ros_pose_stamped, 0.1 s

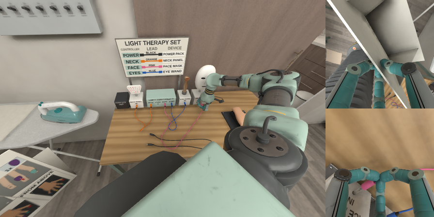R 356 -598 885, -3 1 -100, 14 99 1, 2, tips 0 -9 132, 7 4 130, -8 6 133. L 345 424 1166, 4 1 -100, 94 34 4, 0, tips 0 9 145, 5 -4 145, -5 -5 145. Base. Head -35 48. Camera 89 -46 1483, 55 -38 -75, -57 -82 0
right_pose: {position: {x: 0.3565, y: -0.5981, z: 0.8850}, orientation: {x: -0.070, y: -0.997, z: -0.006, w: 0.014}}
right_gripper: {position: 0.0023}
right_thumb: {thumb_x: 0.0000, thumb_y: -0.0091, thumb_z: 0.1318}
right_index: {index_x: 0.0069, index_y: 0.0044, index_z: 0.1300}
right_middle: {middle_x: -0.0080, middle_y: 0.0061, middle_z: 0.1329}
left_pose: {position: {x: 0.3452, y: 0.4245, z: 1.1665}, orientation: {x: 0.574, y: 0.818, z: 0.015, w: 0.012}}
left_gripper: {position: 0.0000}
left_thumb: {thumb_x: 0.0000, thumb_y: 0.0087, thumb_z: 0.1454}
left_index: {index_x: 0.0048, index_y: -0.0044, index_z: 0.1453}
left_middle: {middle_x: -0.0048, middle_y: -0.0046, middle_z: 0.1453}
base: {forward: 0.0000, left: 0.0000, turn_left: 0.000}
head: {pan: -0.612, tilt: 0.838}

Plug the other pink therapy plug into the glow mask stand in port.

right_pose: {position: {x: 0.3631, y: -0.5994, z: 0.8820}, orientation: {x: -0.070, y: -0.997, z: -0.004, w: 0.011}}
right_gripper: {position: 0.0000}
right_thumb: {thumb_x: 0.0000, thumb_y: -0.0072, thumb_z: 0.1306}
right_index: {index_x: 0.0074, index_y: 0.0045, index_z: 0.1304}
right_middle: {middle_x: -0.0046, middle_y: 0.0024, middle_z: 0.1296}
left_pose: {position: {x: 0.3448, y: 0.4244, z: 1.1674}, orientation: {x: 0.574, y: 0.818, z: 0.016, w: 0.013}}
left_gripper: {position: 0.0295}
left_thumb: {thumb_x: 0.0000, thumb_y: -0.0149, thumb_z: 0.1297}
left_index: {index_x: -0.0226, index_y: 0.0136, index_z: 0.1199}
left_middle: {middle_x: 0.0226, middle_y: 0.0135, middle_z: 0.1199}
base: {forward: 0.0002, left: -0.0001, turn_left: 0.000}
